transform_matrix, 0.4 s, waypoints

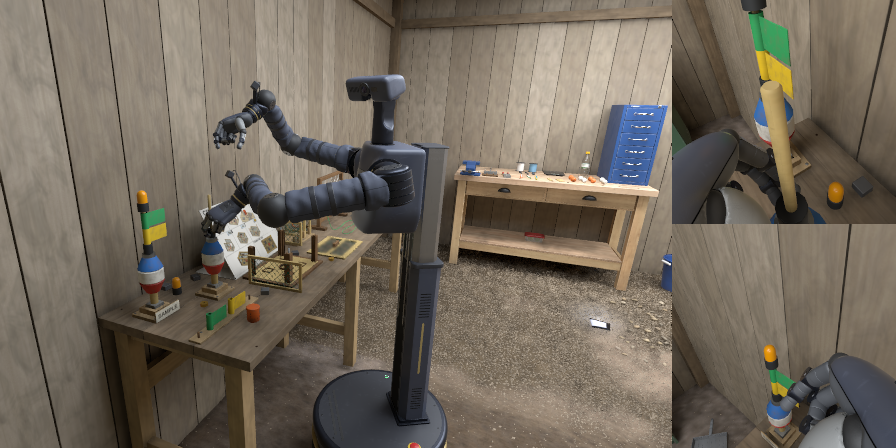R 539 -56 1295, 5 64 -77, 100 -8 0, 33, tips 15 14 124, 15 79 125, 7 44 74, -10 40 66, -21 39 60. L 617 -90 997, 36 -34 -87, -68 -73 0, 23, tips 15 -26 124, 24 -64 126, 6 -64 126, -10 -40 66, -21 -39 60. Base. Camera 376 1264 1428, -14 -95 -29, -99 14 2
right matrix: 0.068 0.996 0.051 0.539 0.762 -0.085 0.642 -0.056 0.644 -0.004 -0.765 1.295; gripper: 0.033; thumb: 0.015 0.014 0.124; index: 0.015 0.079 0.125; middle: 0.007 0.044 0.074; ring: -0.010 0.040 0.066; little: -0.021 0.039 0.060
left matrix: 0.635 -0.684 0.359 0.617 -0.595 -0.729 -0.339 -0.090 0.493 0.002 -0.870 0.997; gripper: 0.023; thumb: 0.015 -0.026 0.124; index: 0.024 -0.064 0.126; middle: 0.006 -0.064 0.126; ring: -0.010 -0.040 0.066; little: -0.021 -0.039 0.060
base: 0.000 0.000 0.000

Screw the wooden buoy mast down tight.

right thumb: 0.014 0.014 0.124
left matrix: 0.514 -0.808 0.288 0.617 -0.698 -0.589 -0.406 -0.090 0.498 0.008 -0.867 0.997; gripper: 0.005; thumb: 0.018 -0.054 0.115; index: 0.022 -0.048 0.120; middle: 0.006 -0.051 0.120; ring: -0.010 -0.040 0.063; little: -0.020 -0.039 0.057
